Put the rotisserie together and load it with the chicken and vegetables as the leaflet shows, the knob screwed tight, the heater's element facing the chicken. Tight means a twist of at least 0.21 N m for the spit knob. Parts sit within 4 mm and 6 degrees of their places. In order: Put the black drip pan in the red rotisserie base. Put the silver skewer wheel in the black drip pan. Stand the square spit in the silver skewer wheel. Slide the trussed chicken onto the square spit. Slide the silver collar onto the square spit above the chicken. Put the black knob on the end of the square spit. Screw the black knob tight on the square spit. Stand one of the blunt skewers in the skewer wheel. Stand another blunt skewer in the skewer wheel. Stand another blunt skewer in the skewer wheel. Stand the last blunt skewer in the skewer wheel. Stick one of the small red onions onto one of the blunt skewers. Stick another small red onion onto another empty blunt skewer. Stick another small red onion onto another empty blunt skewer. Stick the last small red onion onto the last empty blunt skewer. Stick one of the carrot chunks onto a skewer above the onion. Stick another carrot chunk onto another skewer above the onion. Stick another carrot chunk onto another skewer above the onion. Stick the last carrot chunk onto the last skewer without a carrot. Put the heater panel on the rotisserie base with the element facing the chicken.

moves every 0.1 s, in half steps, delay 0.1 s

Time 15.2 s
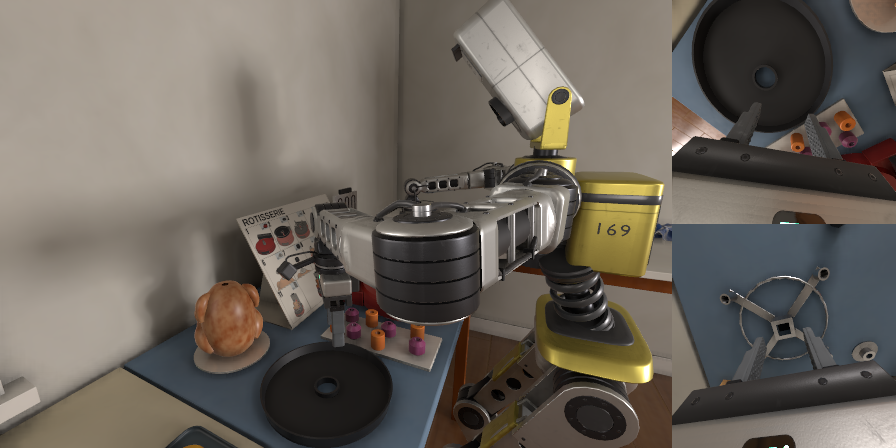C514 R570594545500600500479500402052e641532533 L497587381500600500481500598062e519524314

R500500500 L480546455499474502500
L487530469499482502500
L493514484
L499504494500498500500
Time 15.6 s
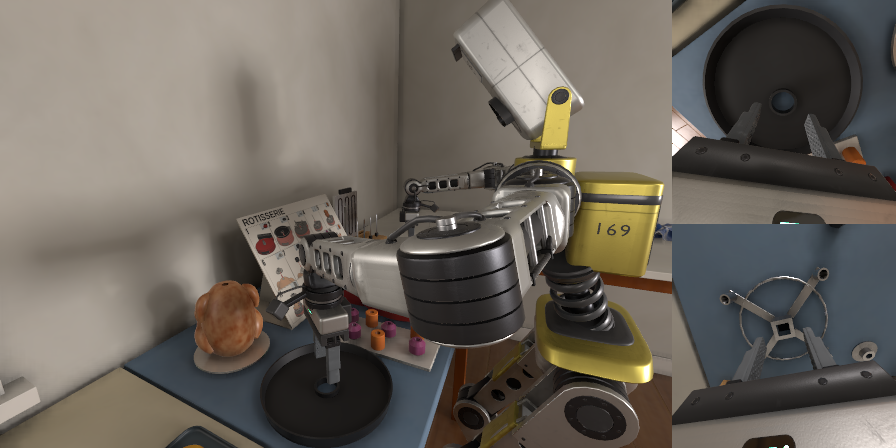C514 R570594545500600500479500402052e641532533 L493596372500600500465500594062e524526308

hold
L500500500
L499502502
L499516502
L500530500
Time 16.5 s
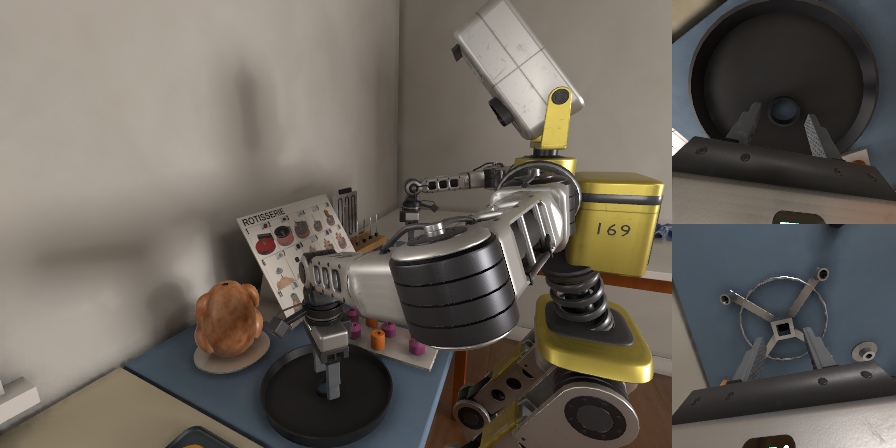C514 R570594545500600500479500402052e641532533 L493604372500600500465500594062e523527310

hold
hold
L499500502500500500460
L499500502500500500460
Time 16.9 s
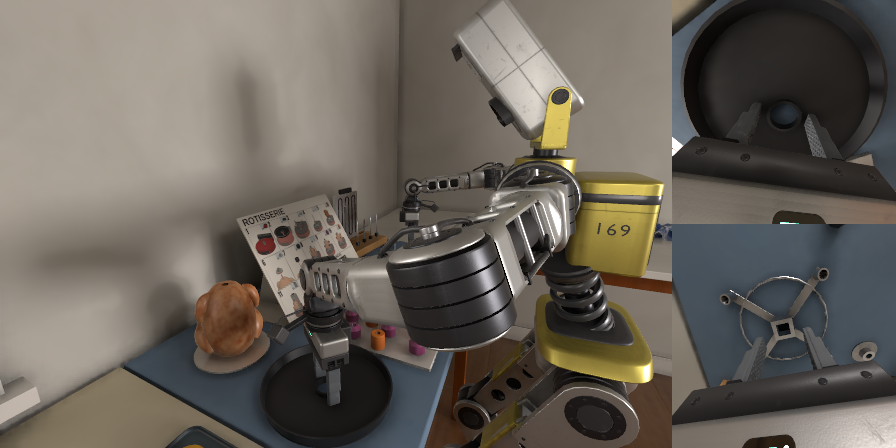C514 R570594545500600500479500402052e641532533 L493606371500600500465500594062e523528310

L500500500500500500460
L500500500500500500490
L502494501500500500490
L503472503500496500490
L505444509500492500500
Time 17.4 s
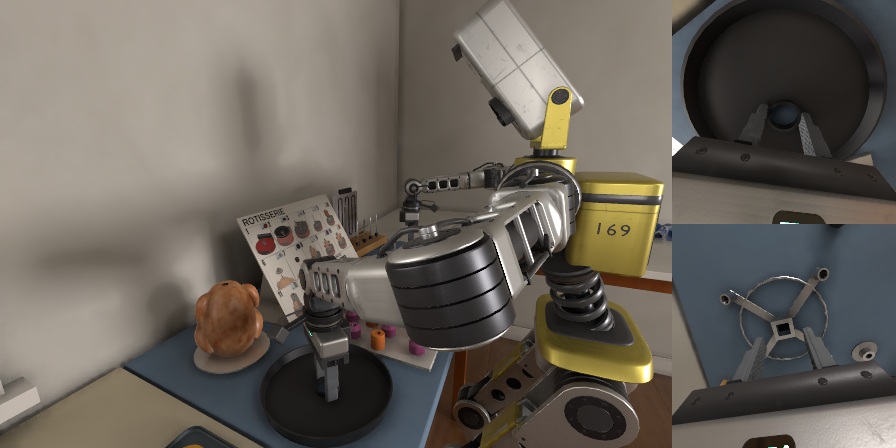C514 R570594545500600500479500402052e641532533 L493606371500600500465500594044e523528310

L516424525500484500500
L524418540500476500500e486484512
L539438560500468500500e470484527
L549460576500464500500e454490545
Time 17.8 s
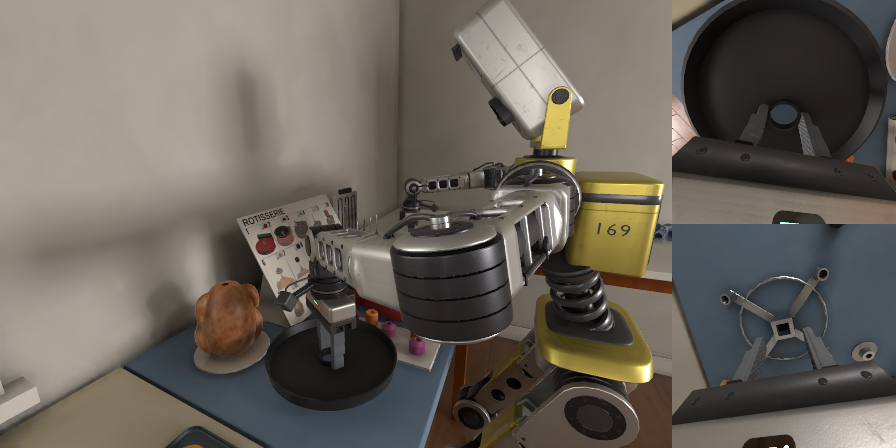C514 R570594545500600500479500402052e641531533 L496591377500600500454500589043e522525310

L556474584498464499500e451492561
L555476585501464498500e448492571
L556476586501464498500e450488575
L556476586501462498500e453484588
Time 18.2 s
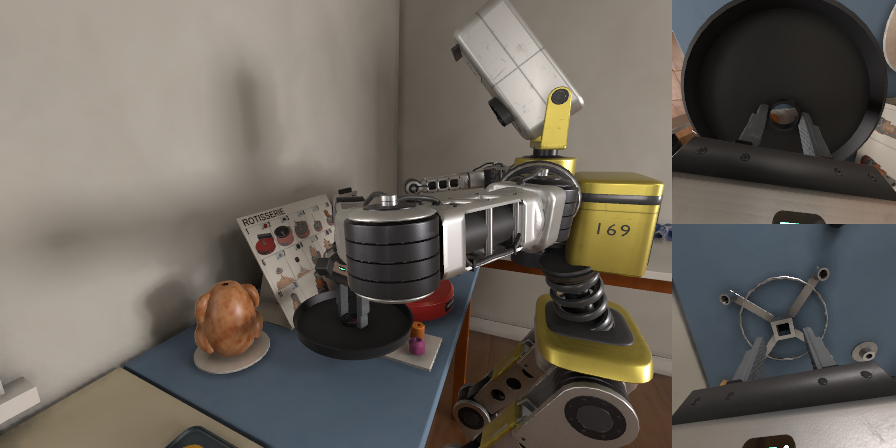C514 R570594545500600500479500402052e641532533 L508584394500600500431500573043e512523323

L555476585500462500500e457486591
L555476585500462500500e464486599
L555478585500462500500
L556482586500462500500
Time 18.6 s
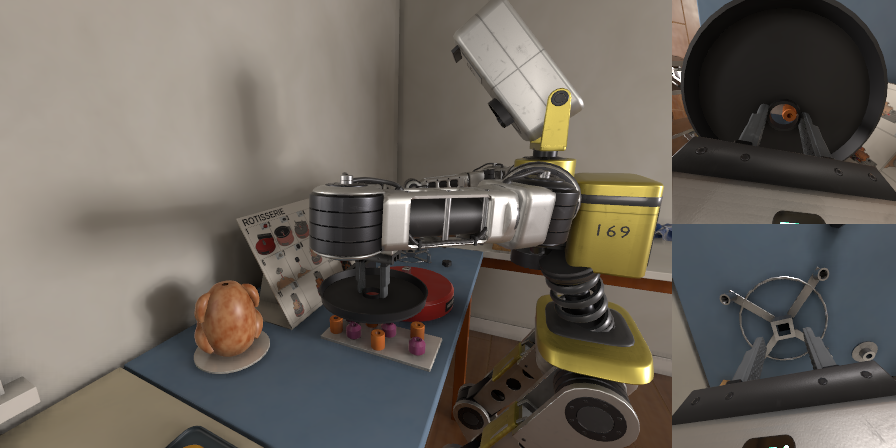C514 R570594545500600500479500402052e641532533 L520579413500600499413500550043e502520344

L556490586503464500500
L558496588503464500500
L558502588500462500500
L556504586500462500500
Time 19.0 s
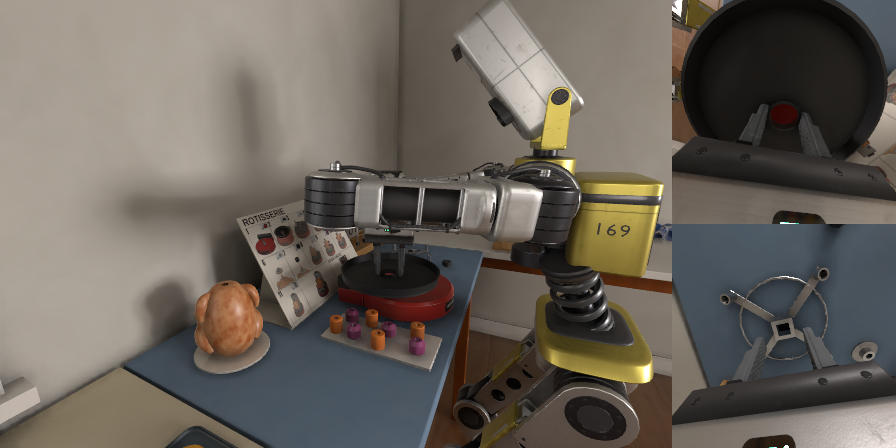C514 R570594545500600500479500402052e641532533 L532577433500600500403500524043e499518368

L551504577501466498500
L544502566503470500500e524494576
L533502552502478501500
L522502536500484500500
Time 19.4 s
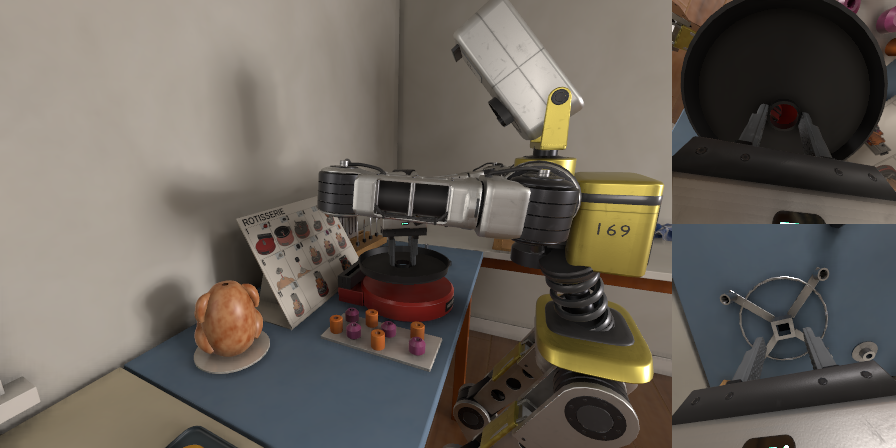C514 R570594545500600500479500402052e641532533 L543578450500600500400500498043e504518390

L511500519
L503498505
hold
hold
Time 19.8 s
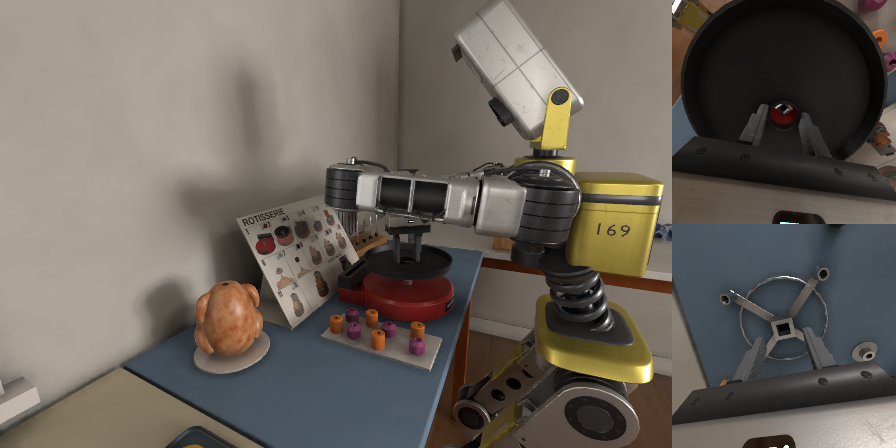C514 R570594545500600500479500402052e641532533 L547578455500600500400500490043e506518395

L499504502
L499510502502500501500
L500514500
L500514500
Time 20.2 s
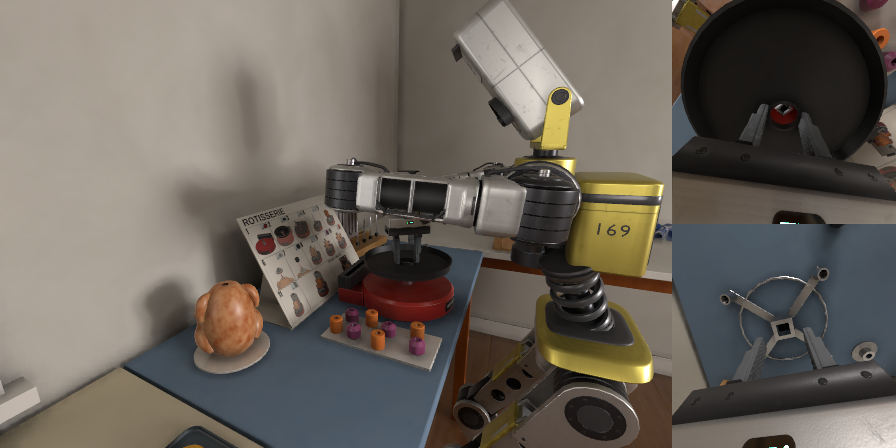C514 R570594545500600500479500402052e641532533 L546579455500600500400500490043e506519395

L500514500
L500516500
L500526500
L500534500
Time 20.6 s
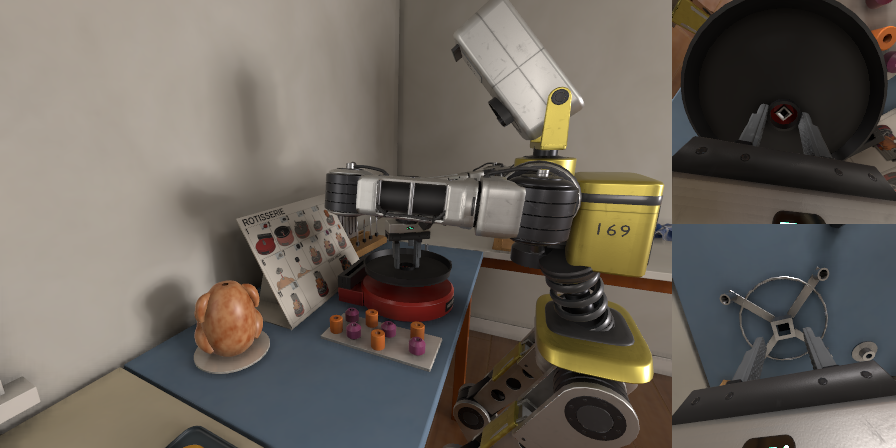C514 R570594545500600500479500402052e641532533 L546583455500600501400500490043e506520396

L500532500
L500528500
L500522500
L500516500
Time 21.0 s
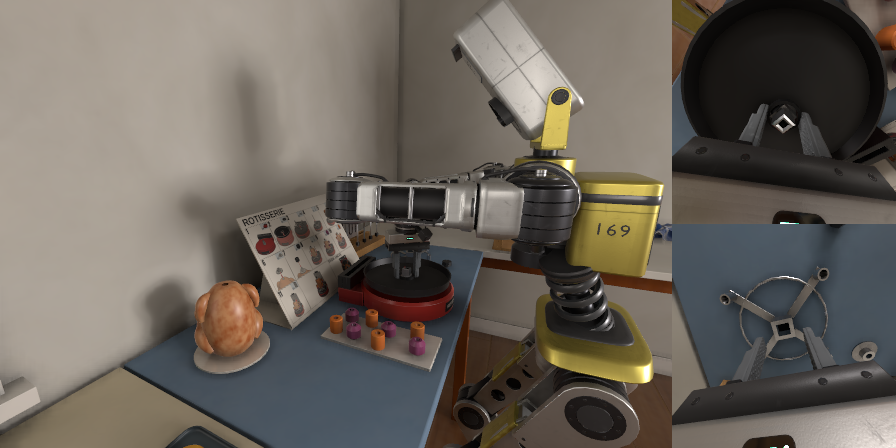C514 R570594545500600500479500402052e641532533 L546590455500600501400500490043e506524396

hold
hold
R500518500
R500536500
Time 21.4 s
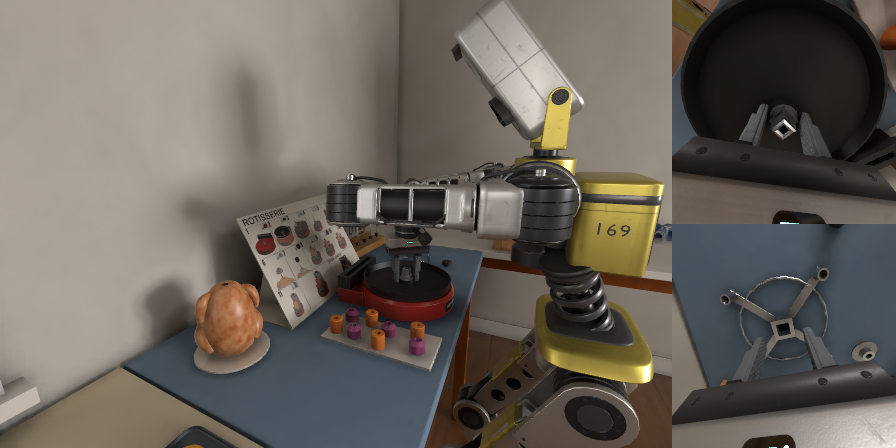C514 R570594545500600500479500402052e641532533 L546592455500600501400500490043e506526396

R500548500 L500500500
R500550500
R500534500
R500516500500500500460 L500502500500500500515
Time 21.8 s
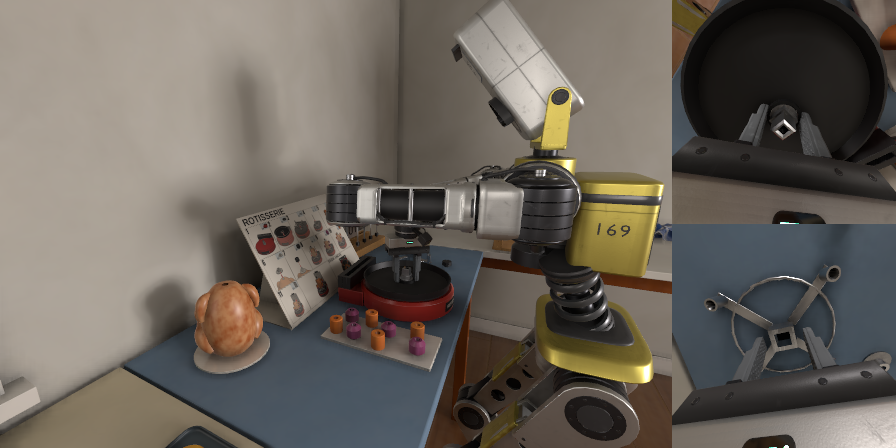C514 R570604545500600500479500402052e640534533 L546592455500600501400500491043e506526396

R500504500500500500460
R500500500500500500467
hold
R500498497 L500494500
R496480486500494500500 L500470500
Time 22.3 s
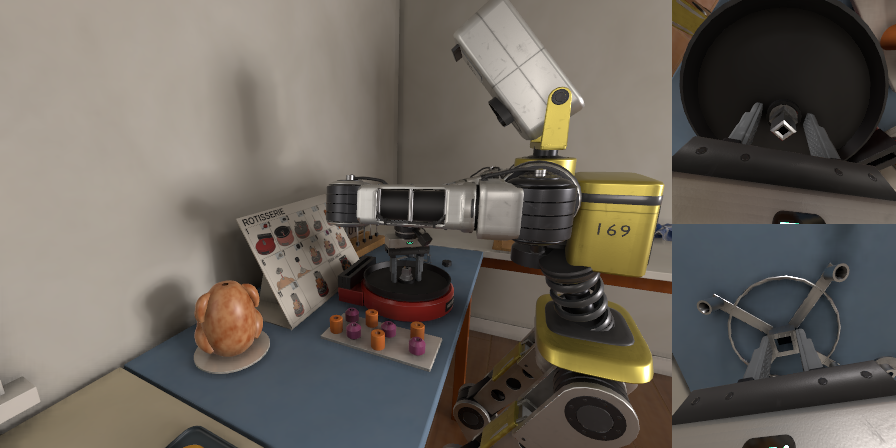C514 R570606545500600500479500402033e640535533 L546592455500600501400500490058e506526396

R492458468500486500500 L495446496500498500500
R484442443500476500500 L473438486500484500500
R479440424500468500500e489480504 L447444473500470500500
R477440414500464500500 L425460463500460500500
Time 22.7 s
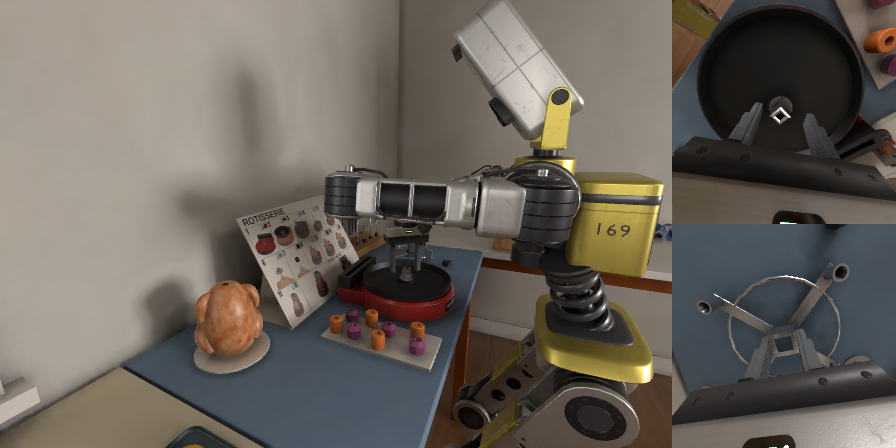C514 R569598538500600500489500401034e640533533 L544583454500600501401500485058e505521393

R478442413500464500500 L410472456498450499500
R476446412500464500500 L401476454498446499500
R475450410498462499500 L400478453500446500540
R474458407498462499500 L402478452499448502540
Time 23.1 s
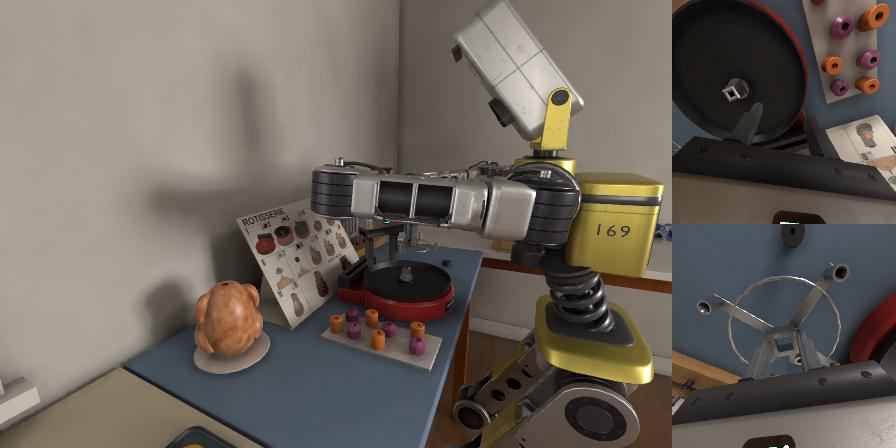C514 R564586519500600501517501401034e634530534 L525575445500600500412500452058e500517377

R474466405500462500500 L404476453499448502540e497486436
R474476402500460500500 L403476455500448500519e501484442
R472480401497460500500 L401478454500446500500
R473488399498460499500 L402478452500446500500
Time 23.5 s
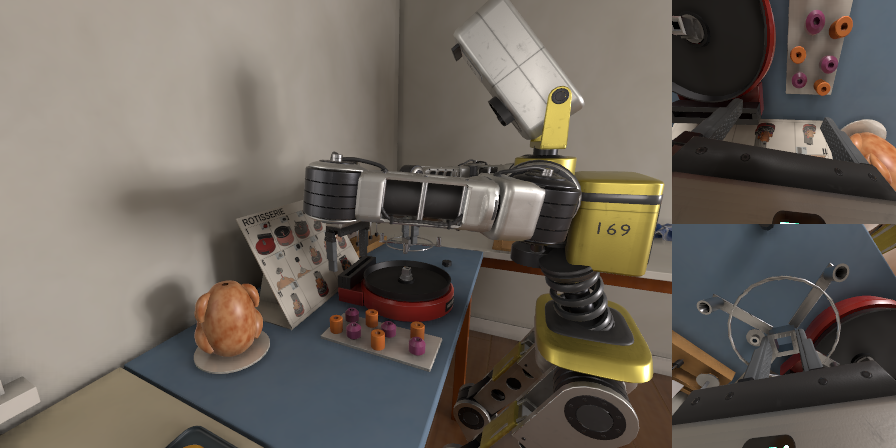C514 R557578495500600501549501413034e615529533 L501570433500600501443501418110e500514359

R473492399500460500500 L402476452499448502500
R473498399500460500500 L402476452499448502500
R472504401499460502500 L403476455500448500500
R474506407499464502500 L401478454500446500500
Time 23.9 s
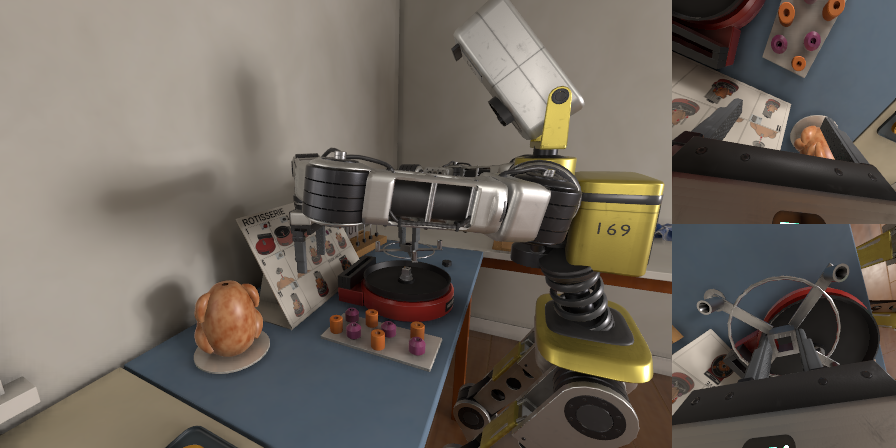C514 R552576475500600501571500429034e600530528 L482565423500600500475500403110e501514354

R480504420498470499500 L402482452499446502500
R484502441500476500500 L402492452499446502500
R487502459499482502500 L403502455500448500500
R495500478 L410512458500452500500
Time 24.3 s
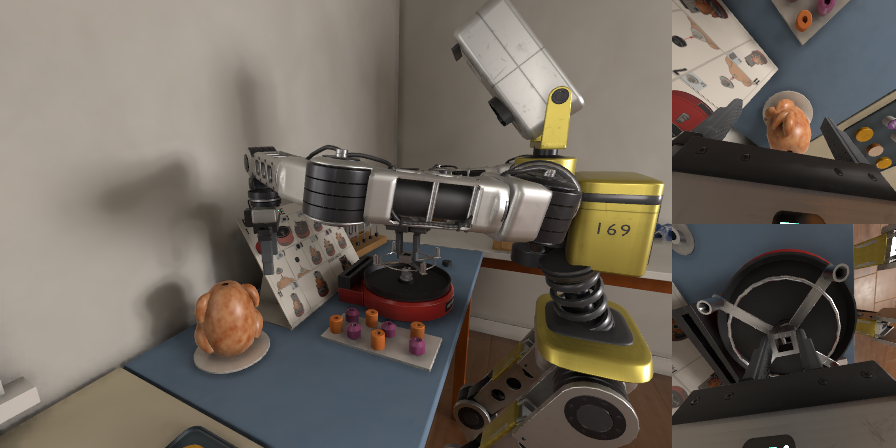C514 R547578458500600501585500448034e585531518 L460561413500600500517500401110e501513353

R498500493 L420516462499456502500
L439514471499466502500
L457512481499478502500
L479508491499490502500
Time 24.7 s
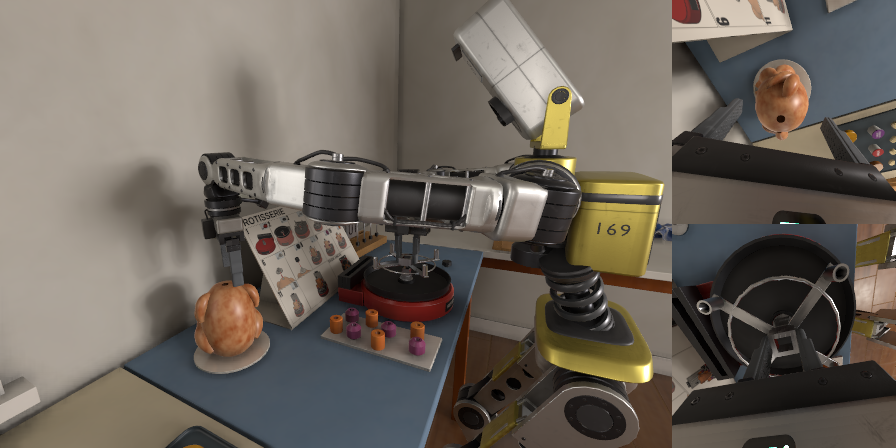C514 R546578455500600500587500451034e583531516 L443564404501600501548500412110e500515360

L494502498
hold
hold
hold
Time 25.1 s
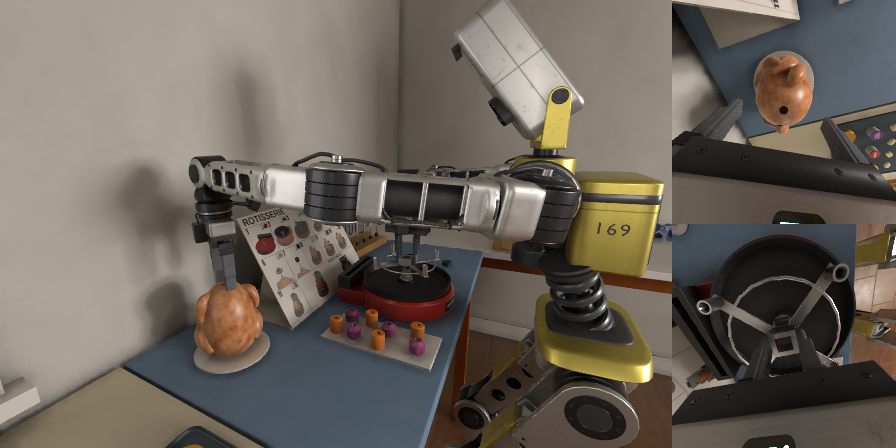C514 R547578455500600500587500451034e583531517 L440565403500600500552500415110e500515362

R500504503
R502510504
R502512504
R500512500
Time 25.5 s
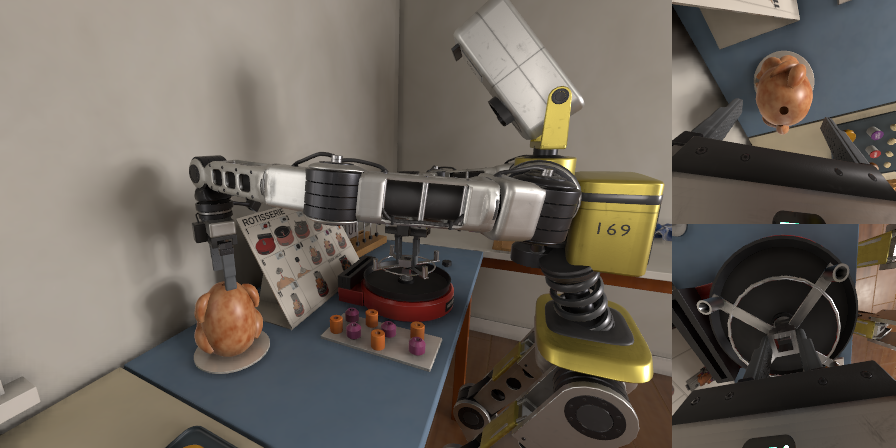C514 R547580455500600500587500451034e584533517 L440565403500600500552500414110e500515362

R498514499
R500516500
R500516500
R500516500
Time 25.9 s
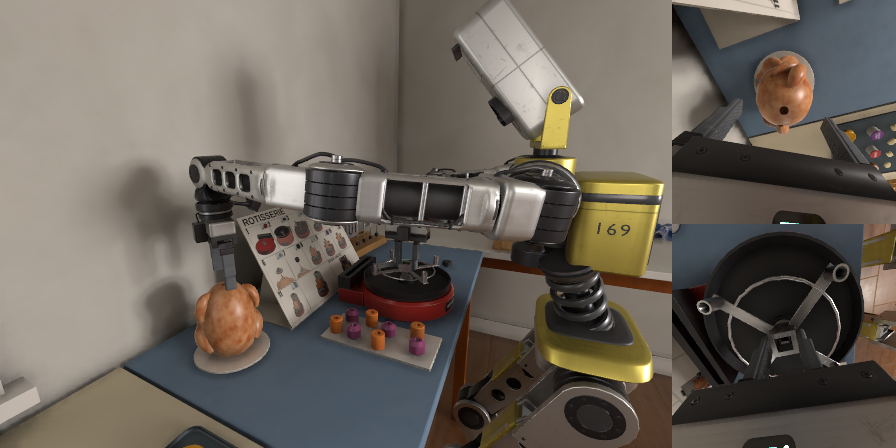C514 R547584455500600500587500451034e584534517 L440565403500600500552500414110e500515362

R500514500
R500512500
R500506500
hold
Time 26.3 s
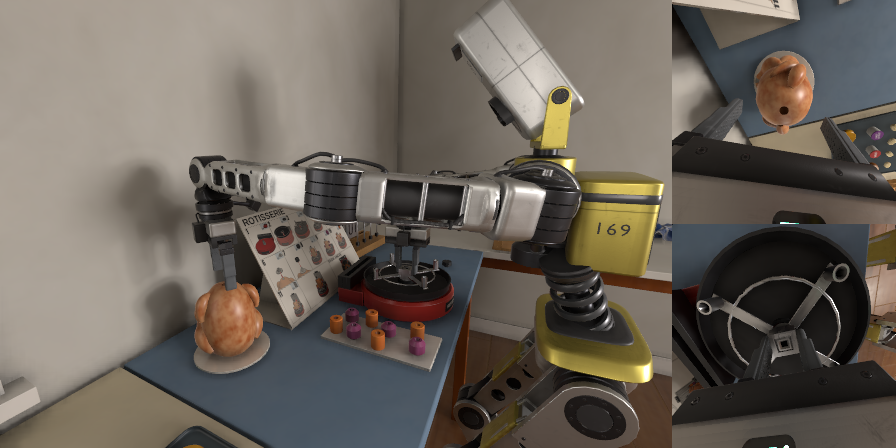C514 R547586455500600500587500451034e584536517 L440565403500600500552500414110e500515362

hold
R500502500500500500515
hold
hold
hold
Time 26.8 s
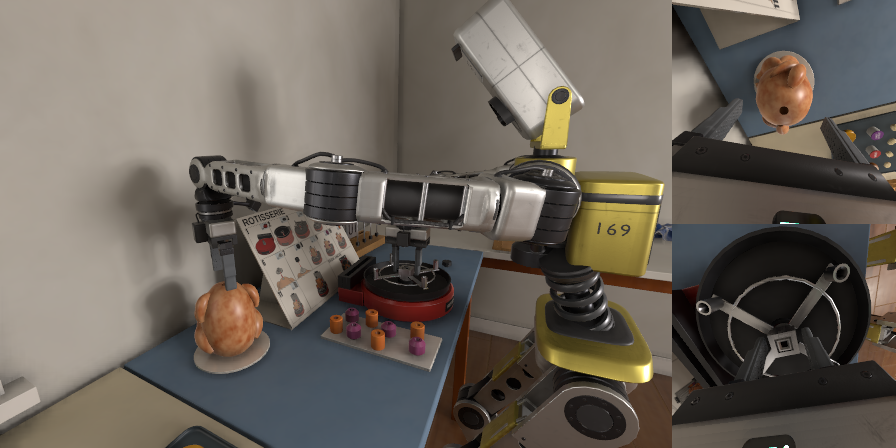C514 R547586455500600500587500451049e584536517 L440565403500600500552500414110e500515362

R500486500
R499458502502498501500
R490442522504488501500
R475446557510474500500
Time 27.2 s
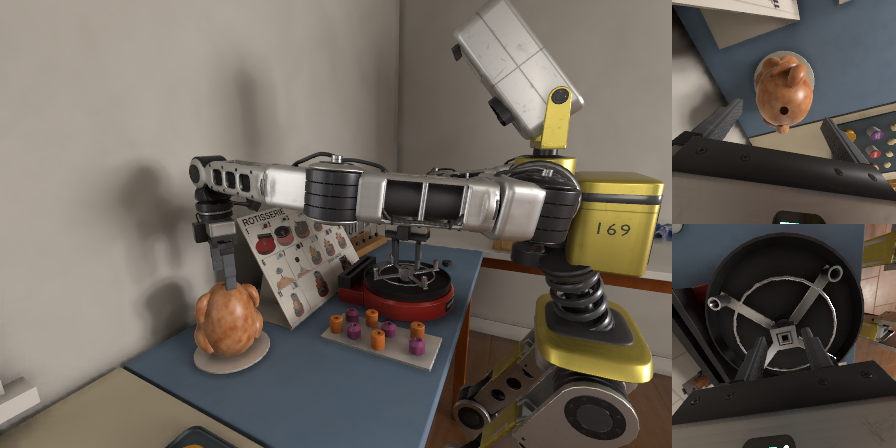C514 R546580456499600501588501453049e584534517 L440565403500600500552500414110e500515362

R464454584513462500500
R460460594513456500500
R458460597513454503487
R456460596515454504500
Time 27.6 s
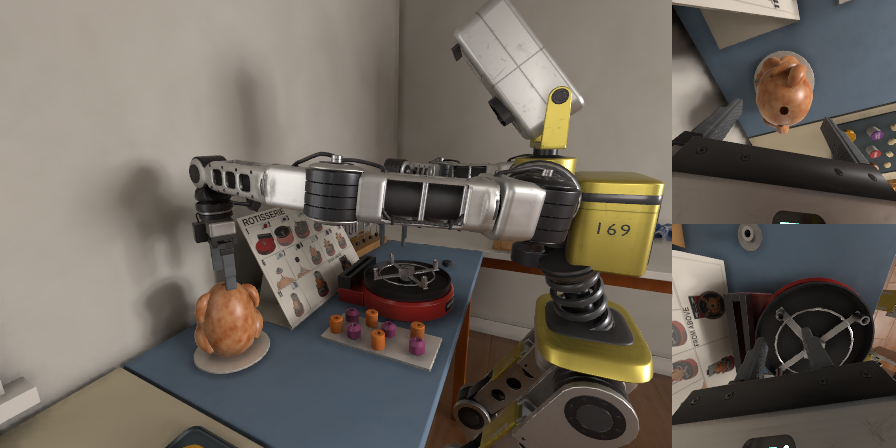C514 R538570474497600509598505480049e588526521 L440565403500600500552500414110e500515362

R456462596516454503500
R455462595514454501500
R455462595514454501500
R455462595516452503500
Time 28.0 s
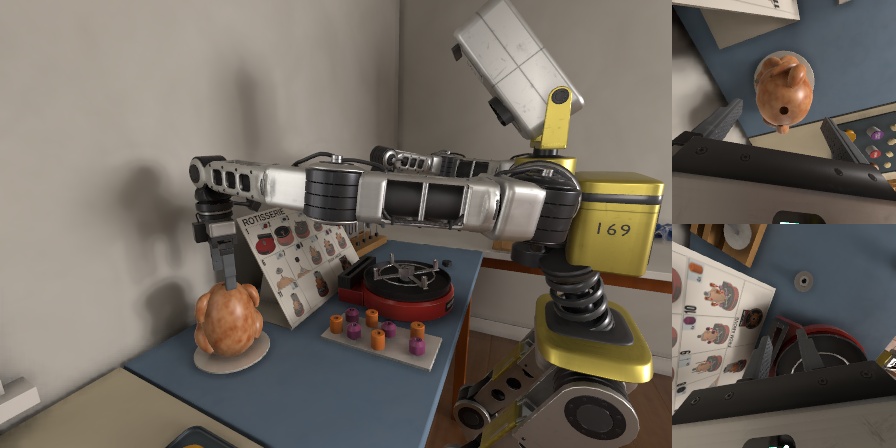C514 R528562495491598517599507515036e593520524 L440565403500600500552500414110e500515362

R456460596516452503500
R458460594515454504500
R456460593515454504500
R453462593516454503500
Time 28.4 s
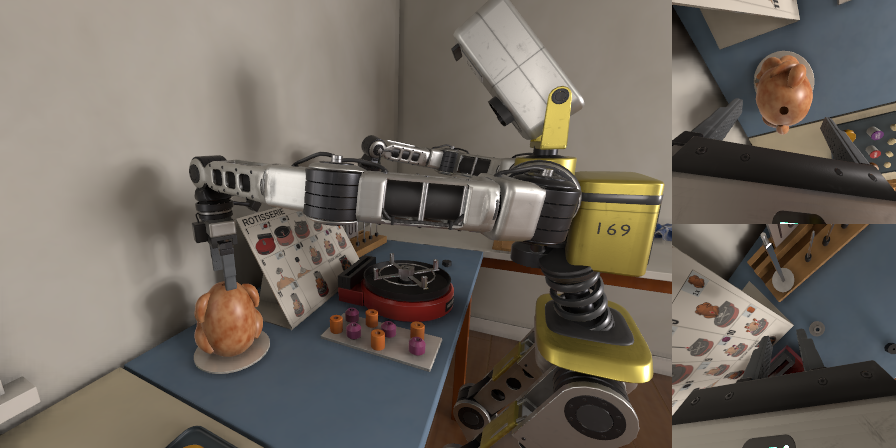C514 R519553516481595523587505549036e596516525 L440565403500600500552500414110e500515362

R454466589516454503500
R458476581512458504500
R466486568509466505500
R474498548507474503500
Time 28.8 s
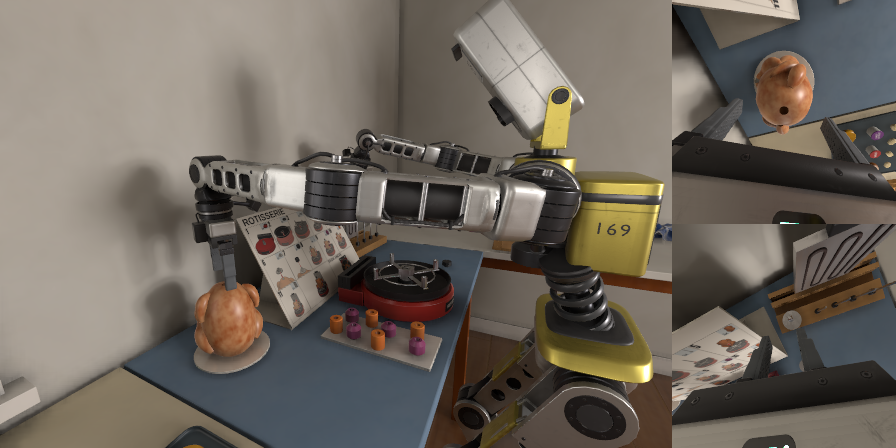C514 R510547535471593525567501574036e595514525 L440565403500600500552500414110e500515362

R482504529505484504500
hold
R499500502502498501500
R500500500
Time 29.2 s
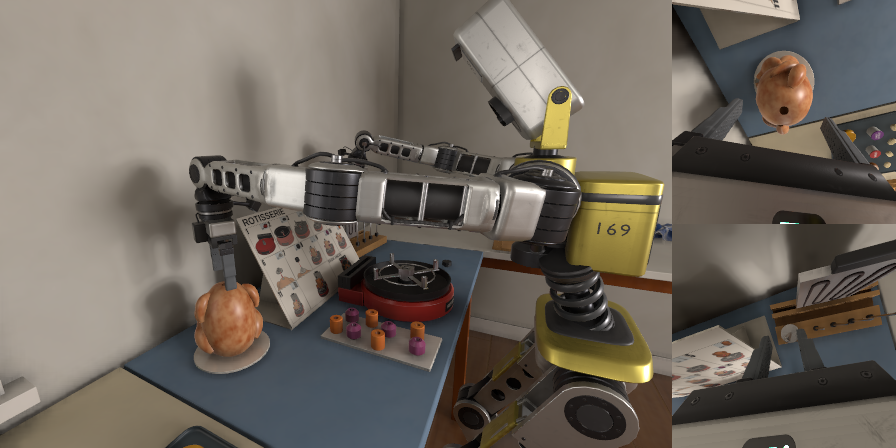C514 R507547541467591524559500581036e594514524 L440565403500600500552500414110e500515362

hold
R499514502
R497536503
R497552503
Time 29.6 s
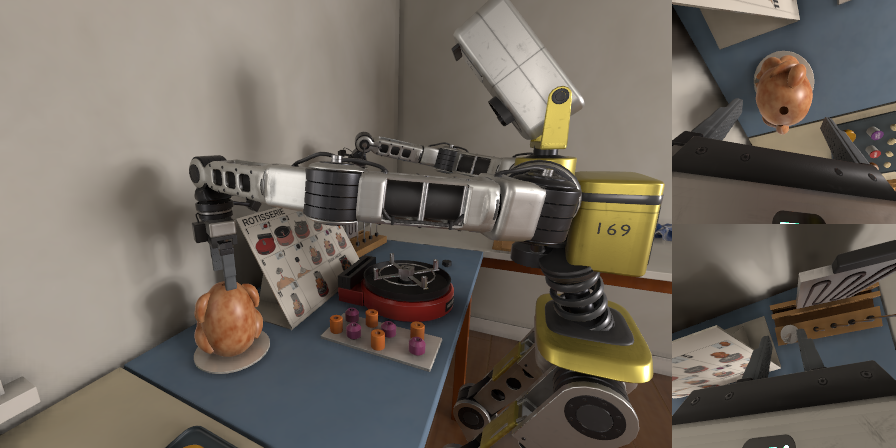C514 R506549541467591524559499581036e594515524 L440565403500600500552500414110e500515362

R499558502499500502500
R500552500
R500536500
R500520500
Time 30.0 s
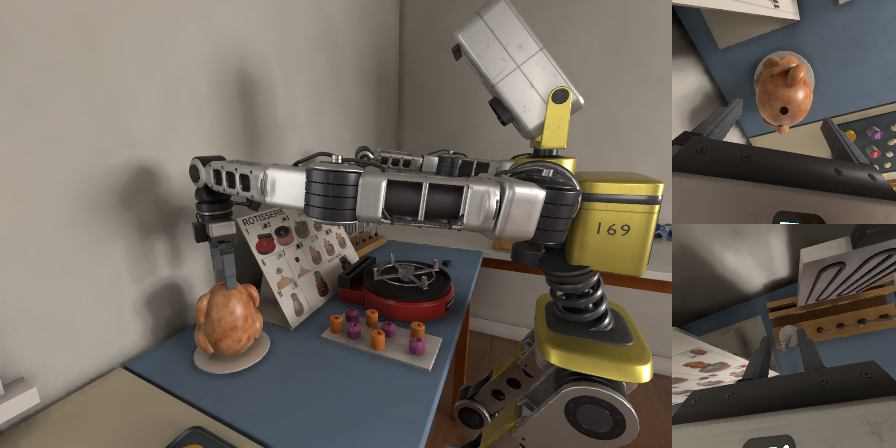C514 R506561541467591524559500581036e596520526 L440565403500600500552500414110e500515362

R500510500
R500504500
hold
R500500500500500500464
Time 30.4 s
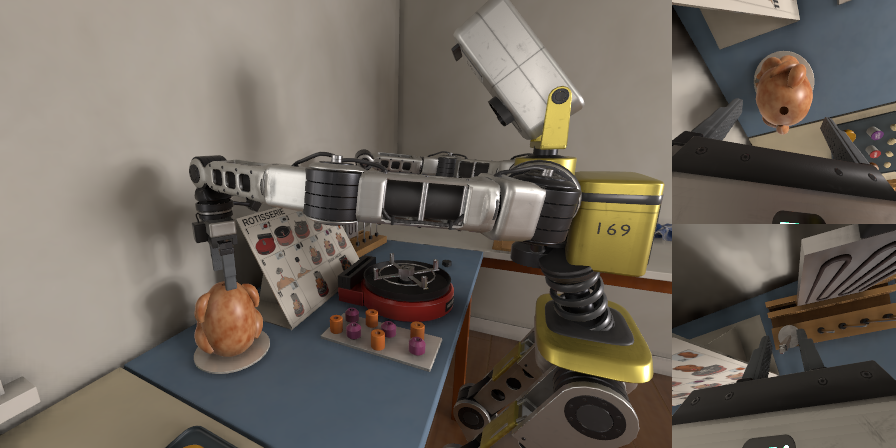C514 R506562541467591524559500581036e596521526 L440565403500600500552500414110e500515362

hold
hold
hold
R500496500
R500474500
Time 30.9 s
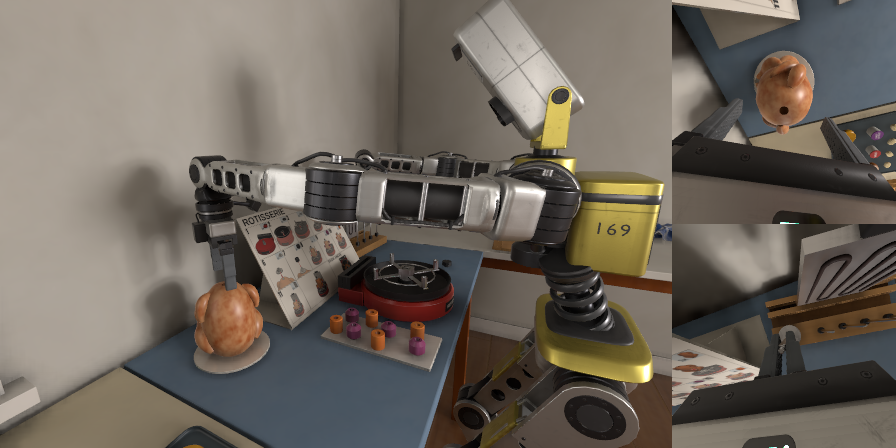C514 R506562541467591524559500581008e596522526 L440565403500600500552500414110e500515362

R501446498
R503428497 L500500500
R503420493
R508412478
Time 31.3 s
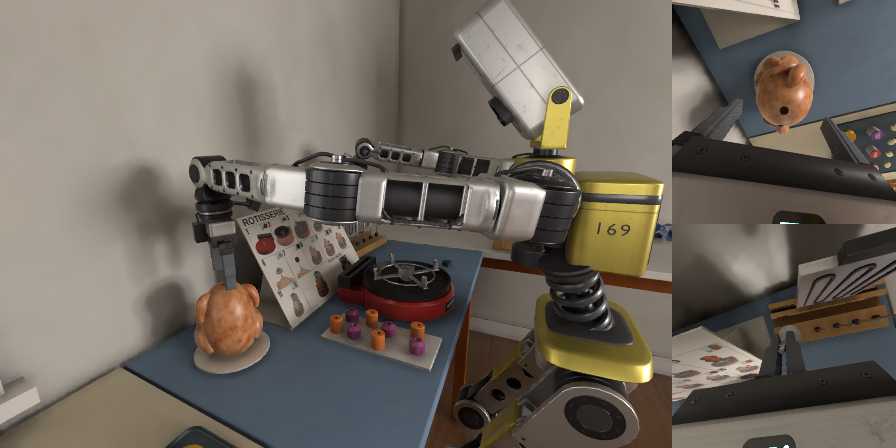C514 R506551541467591524559500581008e595517525 L440565403500600500552500414110e500515362

R515404466500498500500
R519400461
R519404457500498500500
R526434439500496500500
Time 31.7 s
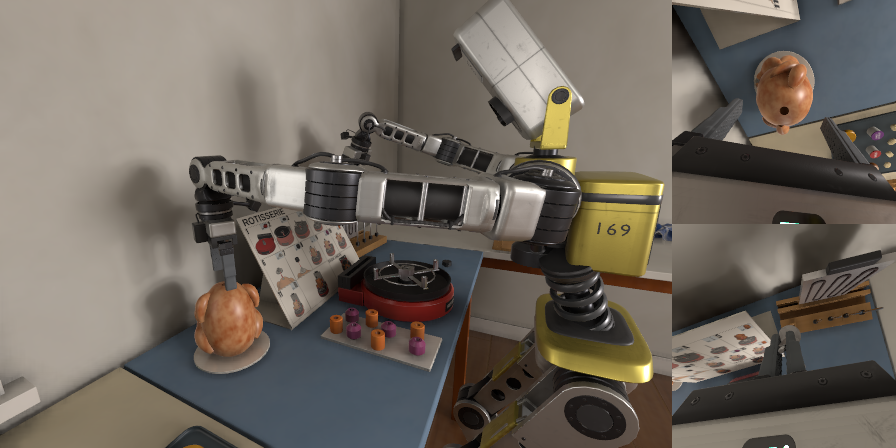C514 R510530534467591523558500581008e595508523 L440565403500600500552500414110e500515362

R535470418500496500500
R542498410500496500500
R544514404500496500500
R545522403e513498506
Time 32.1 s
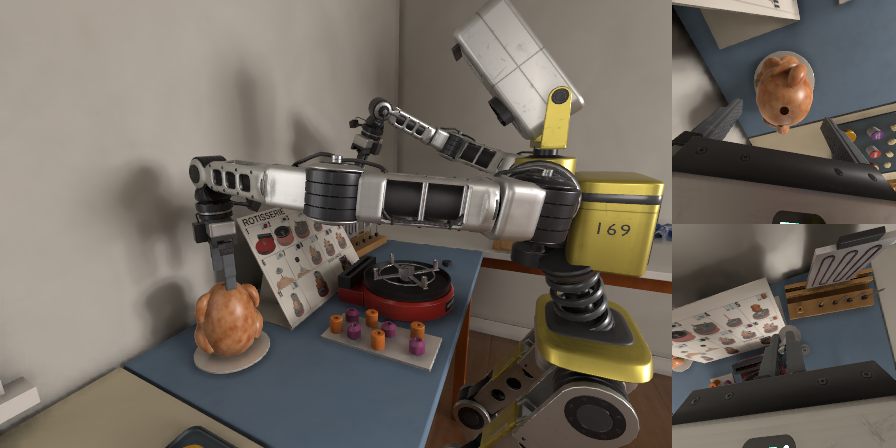C514 R518524516466591523555500583008e598504524 L440565403500600500552500414110e500515362

R545522403498498499500
R543520401498496499500
R543520401498496499500
R543522401500496500500
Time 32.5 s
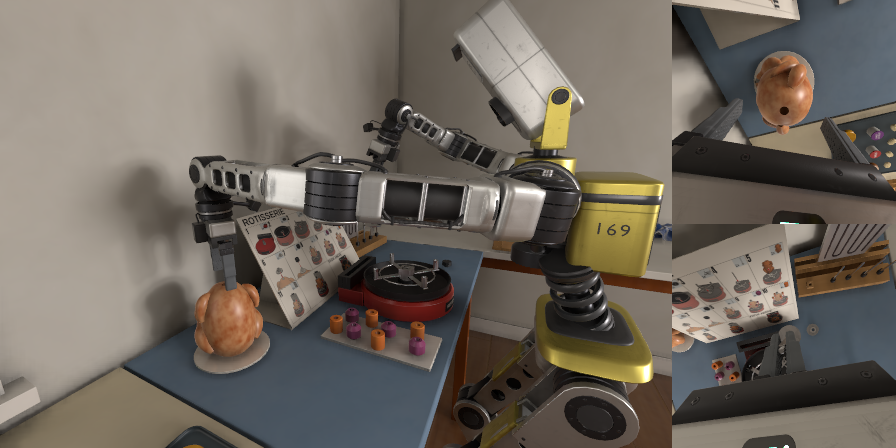C514 R529529492465591522553500585008e599503524 L440565403500600500552500414110e500515362

R543520401500496500500e488470483
R545520400498496499500e483462476
R545520403498496499500e471472472
R540520412
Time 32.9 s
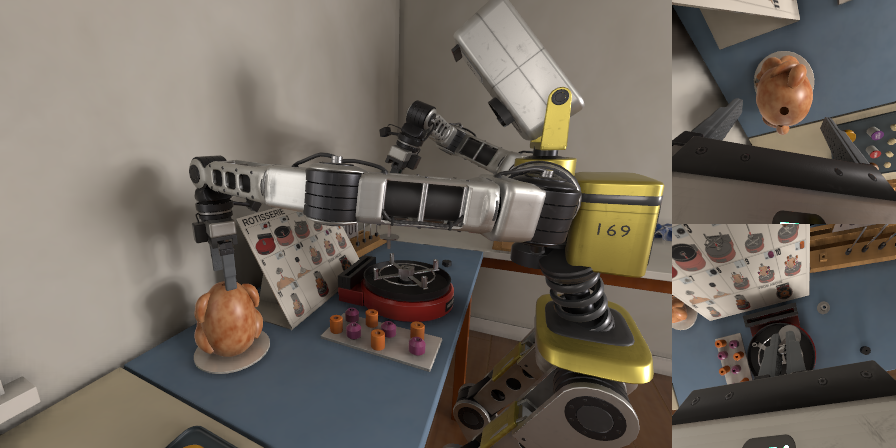C514 R537533473465591521551500586008e597498521 L440565403500600500552500414110e500516362

R536516421498498499500
R527512437500496500500
R518508458
R509504479
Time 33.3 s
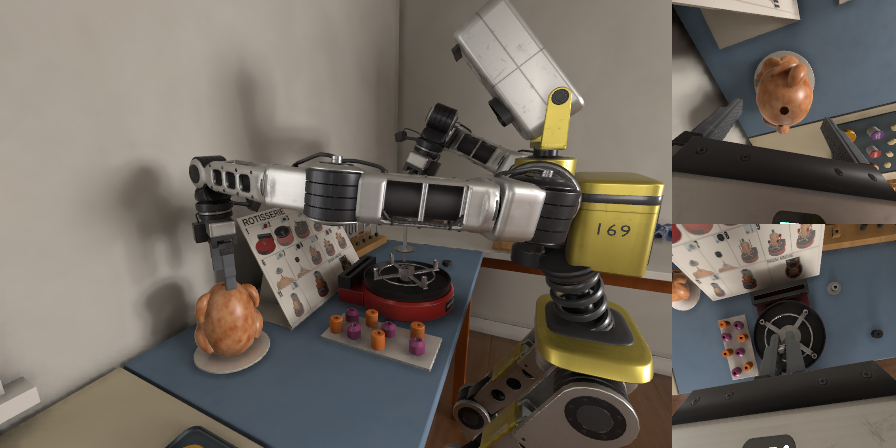C514 R544536457464591521549500587008e589495514 L440565403500600500552500414110e500516362

hold
hold
hold
R500504500498500499500
R498510499
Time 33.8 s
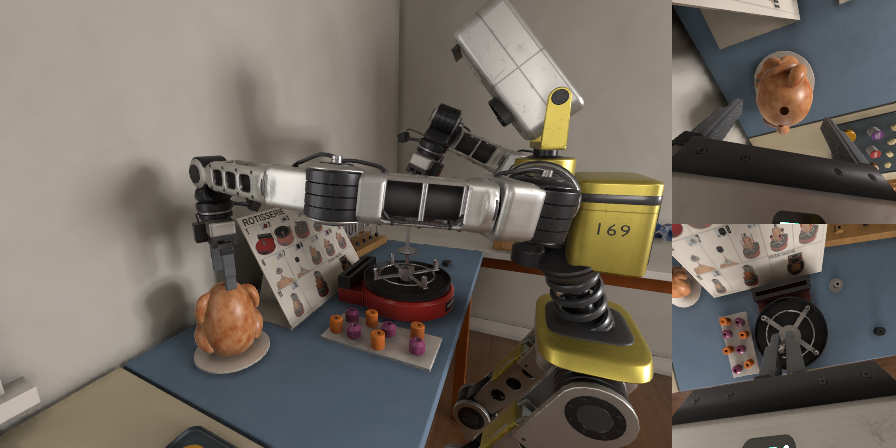C514 R545537456464591520549500587008e588494513 L440565403500600500552500414110e500516362

R497512500
R500512500
R500514500
R500518500
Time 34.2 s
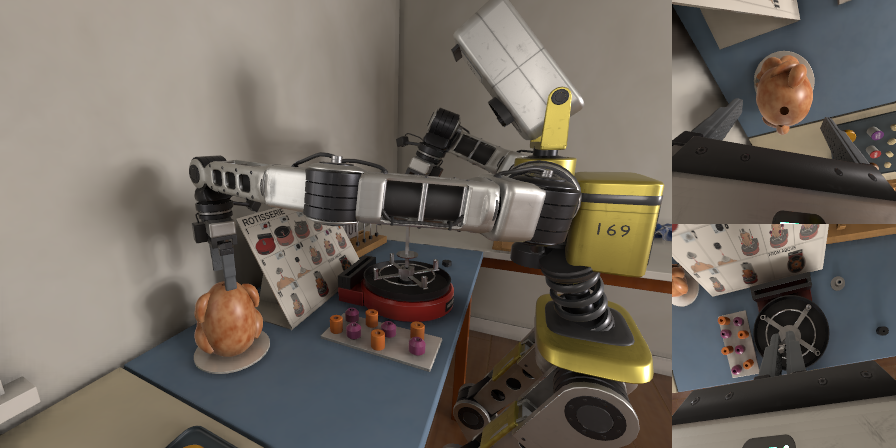C514 R545540456465591520549500587008e587495513 L440565403500600500552500414110e500516362

R500524500
R501530498
R501526498
R500520500
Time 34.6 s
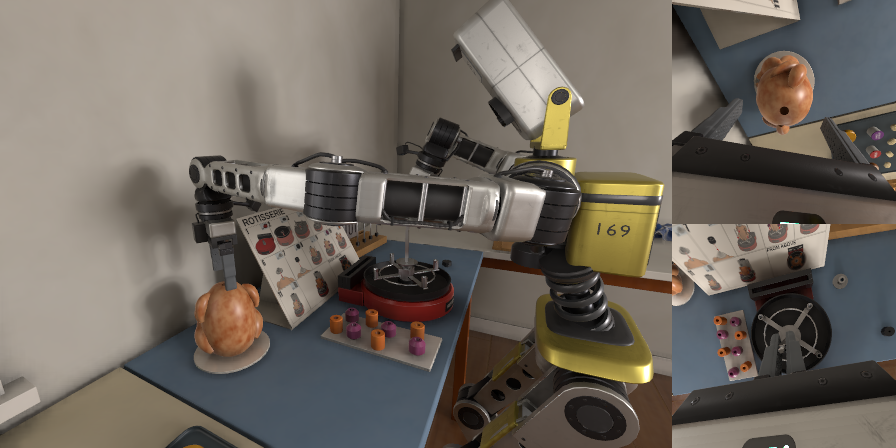C514 R545545456464591520549500587008e586498514 L440565403500600500552500414110e500516362

R502510501
hold
hold
hold
L500526500
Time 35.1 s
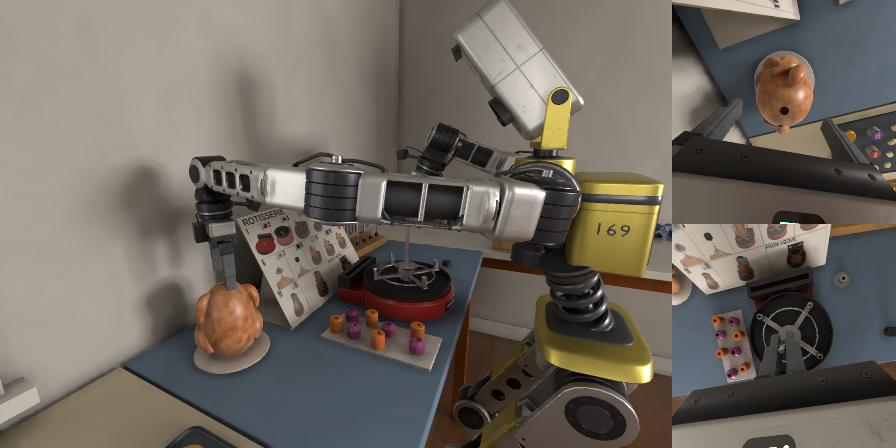C514 R545547456464591520549500587008e586499514 L440565403500600500552500414110e500516362

L500552500
L500566497
L500562497
L500548500
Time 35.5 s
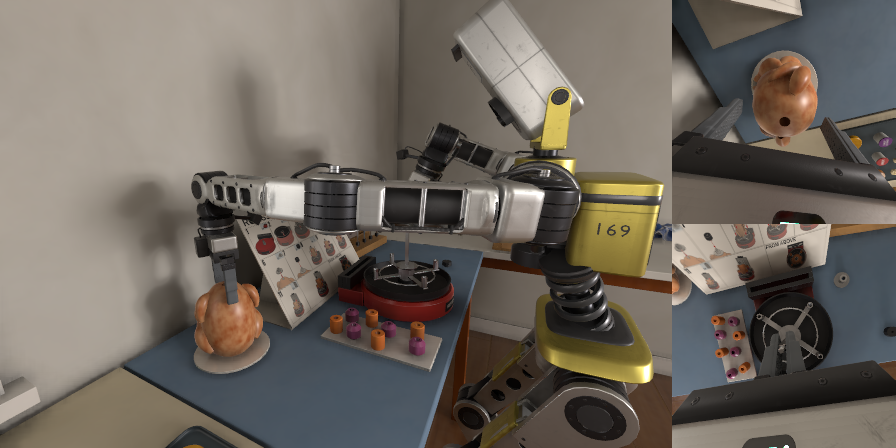C514 R545547456464591520549500587008e586499514 L440574403500600500552500414110e499520362

L500532500500500503500
R501500498 L500516500
R501500498500500500515 L500506500500500500460
R500500500500500500514 L500502500500500500460
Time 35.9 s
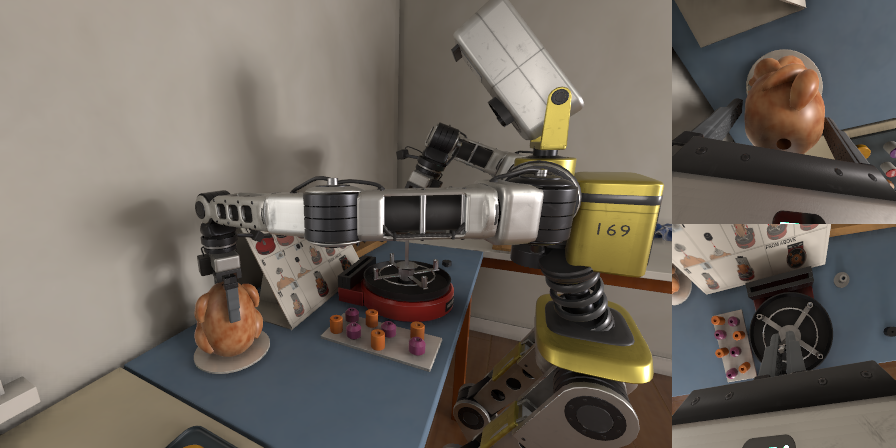C514 R545547456464591520549500587008e586499514 L440582403499600500552500414110e499523361

L500500500500500500460
L500500500500500500490
R501496498 L502496501500500500490
R509476495 L505472504500506500490
